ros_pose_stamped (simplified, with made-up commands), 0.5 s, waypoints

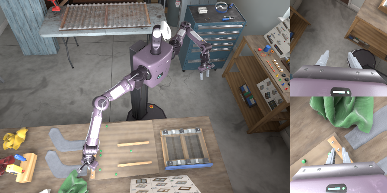R 153 -819 76, 5 -20 -98, -97 -26 0, 21. L 355 386 204, 35 -11 -93, -34 -94 -1, 62. Base. Camera 621 -800 1404, -37 44 -82, 76 65 2
right_pose: {position: {x: 0.1535, y: -0.8194, z: 0.0762}, orientation: {x: 0.789, y: -0.605, z: 0.083, w: 0.066}}
right_gripper: {position: 0.0207}
left_pose: {position: {x: 0.3555, y: 0.3856, z: 0.2044}, orientation: {x: 0.967, y: -0.168, z: 0.188, w: 0.027}}
left_gripper: {position: 0.0620}
base: {forward: 0.0000, left: 0.0000, turn_left: 0.000}

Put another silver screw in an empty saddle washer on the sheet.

right_pose: {position: {x: 0.1532, y: -0.8174, z: 0.0581}, orientation: {x: 0.789, y: -0.605, z: 0.082, w: 0.065}}
left_pose: {position: {x: 0.3557, y: 0.3853, z: 0.2045}, orientation: {x: 0.967, y: -0.168, z: 0.188, w: 0.026}}
base: {forward: 0.0001, left: 0.0000, turn_left: 0.000}
